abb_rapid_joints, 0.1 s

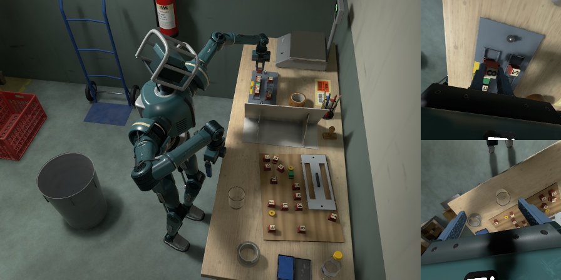R joints 131 53 -103 116 -59 97 -118, 360 -209 346, 0 0 -100, 0 100 0, 110. L joints 43 95 -65 54 107 -75 -118, 251 749 104, 0 -1 -100, 97 25 0, 25. Torso joints 499. Base. Camera 735 -1030 1560, -28 58 -76, 91 40 -3
T_ROB_R: MoveAbsJ [131.4,52.7,-103.4,115.6,-59.2,97.5,-117.9], vmax, fine, tool0;
T_ROB_R: g_MoveTo 110.0;
T_ROB_L: MoveAbsJ [42.9,95.4,-65.3,54.3,107.2,-74.6,-118.3], vmax, fine, tool0;
T_ROB_L: g_MoveTo 24.8;
Set_torso [498.5];
Set_base [0.0,0.0,0.0];

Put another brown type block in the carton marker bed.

T_ROB_L: MoveAbsJ [42.4,93.5,-66.0,50.6,107.9,-73.9,-121.0], vmax, fine, tool0;
T_ROB_L: g_MoveTo 0.0;
Set_base [0.1,-0.2,0.0];
